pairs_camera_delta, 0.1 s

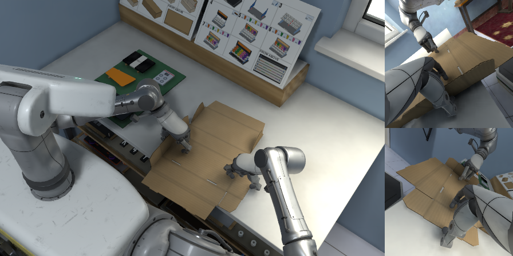R 156 176 1242, -5 61 79, -84 -46 30, 37, tips 13 10 122, 17 81 123, 6 47 80, -11 43 71. L -55 71 1326, 3 66 75, -84 -39 37, 30, tips 14 -17 122, 17 -80 123, 6 -47 81, -11 -43 71. Base. Camera 1854, 1 -64 -77

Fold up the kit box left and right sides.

R: position x=-4 y=-1 z=+2 rotation rx=-0.5 ry=+0.0 rz=-0.4 grip=-15 thumb thumb_x=+2 thumb_y=+12 thumb_z=+1 index index_x=+0 index_y=-1 index_z=+0 middle middle_x=+0 middle_y=+0 middle_z=+0 ring ring_x=+0 ring_y=+0 ring_z=+0 | L: position x=+3 y=+3 z=+0 rotation rx=-0.2 ry=+0.1 rz=-0.1 grip=-15 thumb thumb_x=+1 thumb_y=-5 thumb_z=+0 index index_x=-1 index_y=-2 index_z=+1 middle middle_x=+0 middle_y=+0 middle_z=+0 ring ring_x=+0 ring_y=+0 ring_z=+0 | base forward=+0 left=+0 turn_left=+0.0
